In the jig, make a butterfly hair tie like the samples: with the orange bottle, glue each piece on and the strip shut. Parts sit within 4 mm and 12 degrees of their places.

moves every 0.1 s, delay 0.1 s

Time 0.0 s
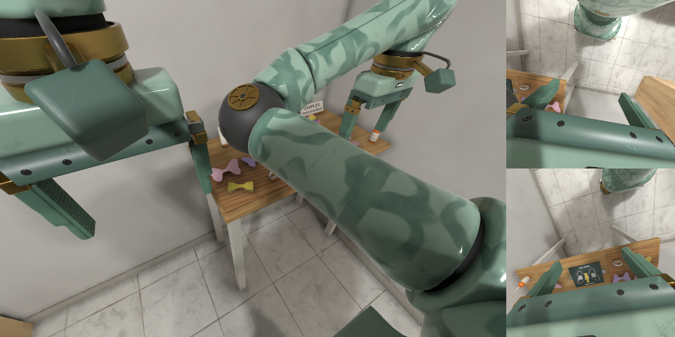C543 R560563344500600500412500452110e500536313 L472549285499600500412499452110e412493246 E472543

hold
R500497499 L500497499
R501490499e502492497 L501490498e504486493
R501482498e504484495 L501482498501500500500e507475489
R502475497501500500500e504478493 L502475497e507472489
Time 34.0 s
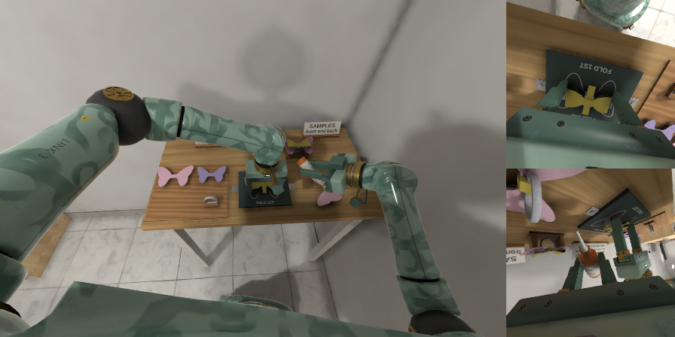C553 R540622341430549551441500419027e583615244 L509642332500600500400500495082e445556317 E507553

hold
L500499500
hold
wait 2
L499484500500500500511
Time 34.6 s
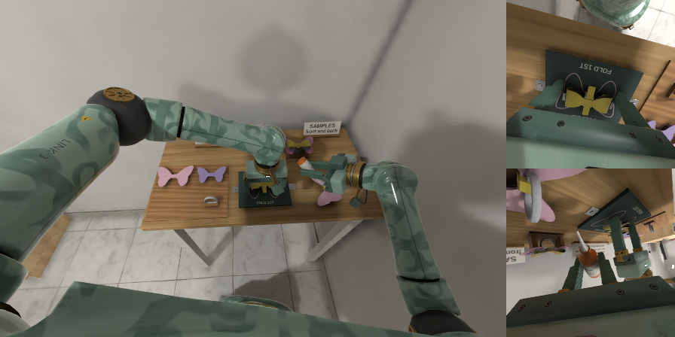C553 R540622341430549551441500419027e583615244 L509642332500600500400500495097e445556317 E507553

L496470501
L482473509
R497500499 L468484516
R483502498 L459493521
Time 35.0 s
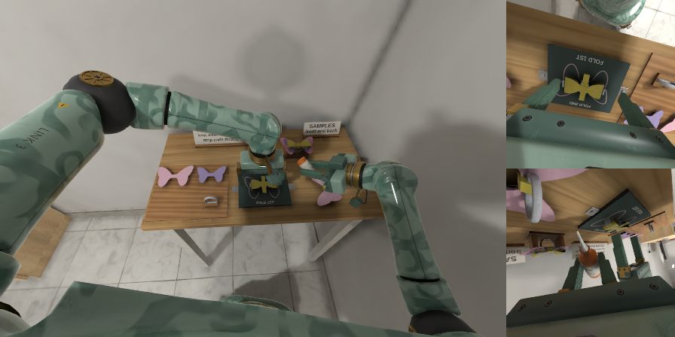C553 R540622342430549551441500419027e583615244 L503633335500600500400500495108e440550318 E507553

R467505496 L456498523e466495497
R455507495 L455500523
R450507495e465507497 L456500523
R454506495e466505496 L456501523
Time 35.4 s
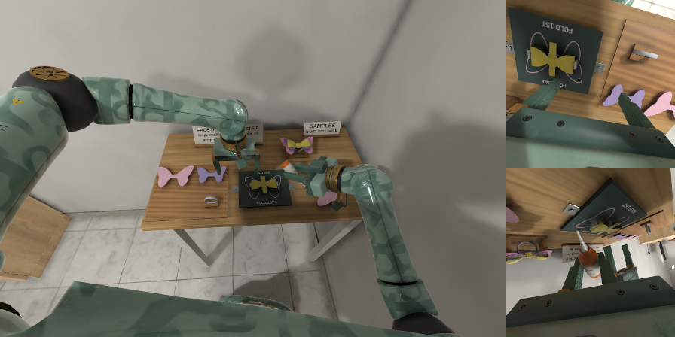C553 R525624340430549551441500419027e576617243 L485632345500600500400500495108e426548317 E507553

R463505495e473503496 L457501522
R476503497 L463503519
R487502498 L470506515
R495501499 L479507511
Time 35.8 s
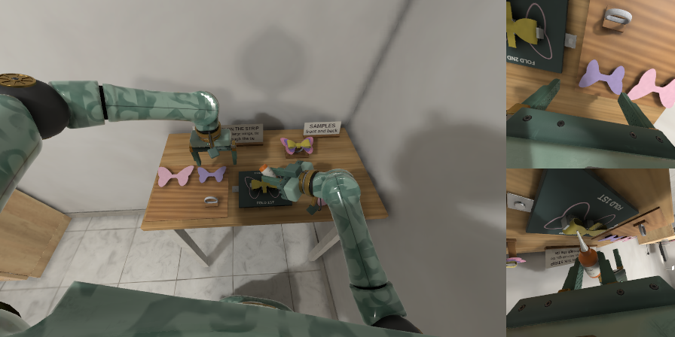C553 R511627338430549551441500419027e564618242 L468633353500600500400500495108e415549314 E507553

R498500499 L488505506
L495502503
hold
hold
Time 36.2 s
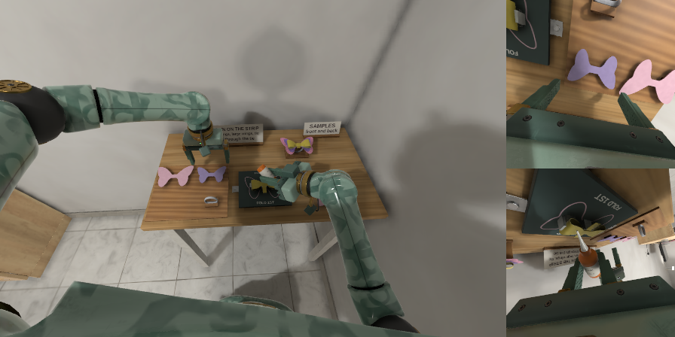C553 R510627338430549551441500419027e563619241 L463635356500600500400500495108e413551312 E507553

hold
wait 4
R492501505 L499508498
R484502511 L499515497
R480503514 L499516497500499500500
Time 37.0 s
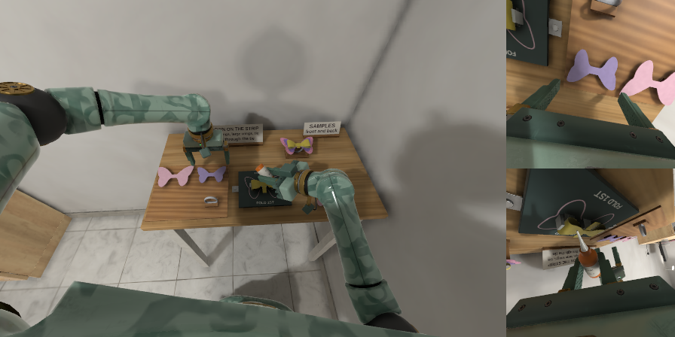C553 R507627340430549551441500419027e562618242 L462637356500600500400500495108e412552313 E507553

R481503514 L500513498
R481502513501500500500 L501510499
R482502512e484496512 L500507500
R486503510 L500504500
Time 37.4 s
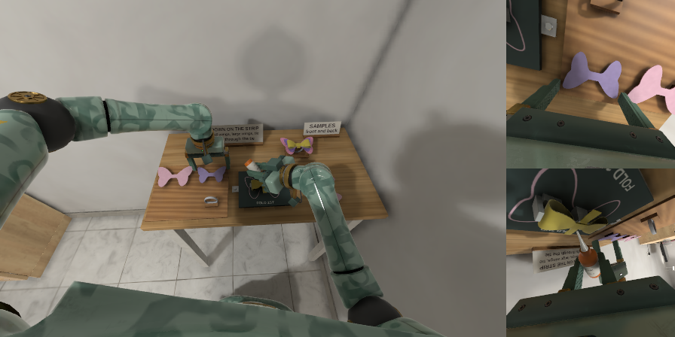C553 R499629346430549551441500419027e556617248 L463643355500600500400500494108e414555312 E507553

R489504507
R495504504 L500500499
R499505501
hold
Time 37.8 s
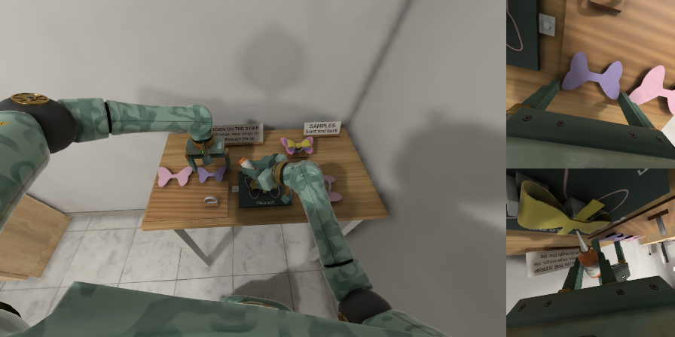C553 R495631349430549552441500419027e552615251 L462644355500600500400500494108e414556312 E507553

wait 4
R500500500
hold
hold
R506491498 L500499500500500500497
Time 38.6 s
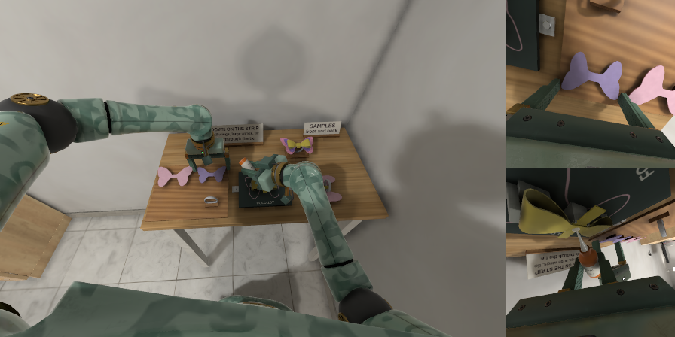C553 R495632349430549551441500419027e553615251 L462644355500600500400500494108e414556312 E507553

R514483497
R529485494 L500499499500500500497
R543490493e527503493
R550493491e532502491 L501500500500500500497
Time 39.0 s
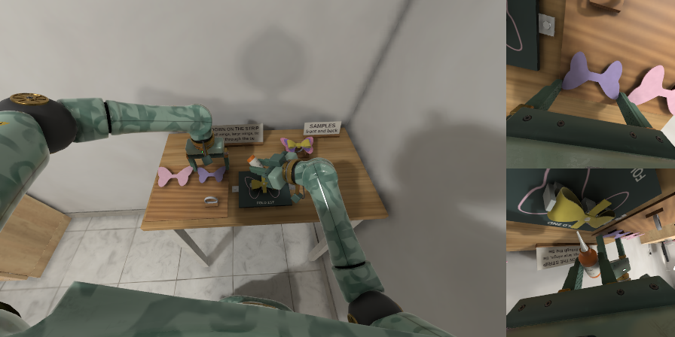C553 R504626347430549552441500419027e557616250 L462644355500600500400500494101e414556312 E507553

R552493491e535501491
R552493491e536499491
R550494492e534497492
R543494493e529496493
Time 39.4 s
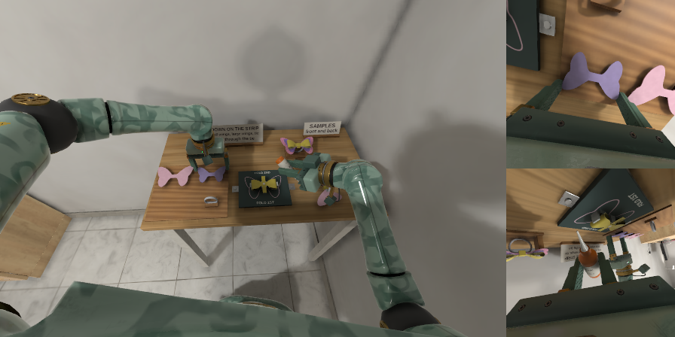C553 R527623343430549552441500419027e572617246 L463644355500600500400500494100e414556312 E507553

R533495494e523496494
R521497496e514497497
R511499498
R505499499
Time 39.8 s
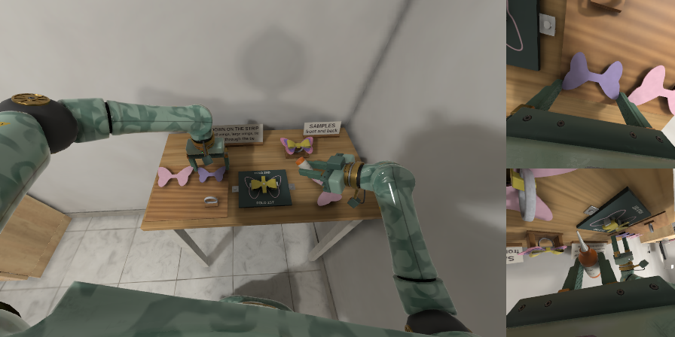C553 R539622342430549551441500419027e582615244 L463644355500600500400500494100e414556312 E507553

hold
hold
hold
L501482499
L505466498
